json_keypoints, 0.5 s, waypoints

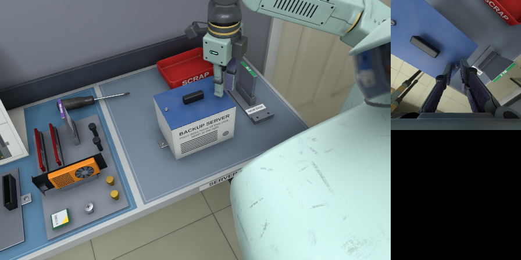R 570 -12 135, 0 0 -100, 59 -81 0, 18. Camera 104 249 611, 60 -24 -77, -42 -91 -4
{"arm": {"points": [569.4, -12.3, 254.8, 558.4, 3.1, 134.8, 580.7, -27.5, 134.8]}}

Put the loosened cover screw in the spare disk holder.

{"arm": {"points": [569.5, -5.5, 254.4, 577.1, 11.5, 134.3, 561.7, -23.0, 134.4]}}
